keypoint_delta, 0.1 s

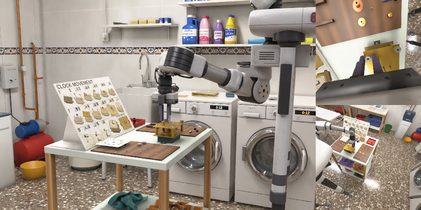R 33 322 1621, 0 100 0, 91 0 -41, 21. Base. Camera 403, 0 16 99, 100 0 0

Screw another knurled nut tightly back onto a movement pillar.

R500500500518500489482500511 B500500500
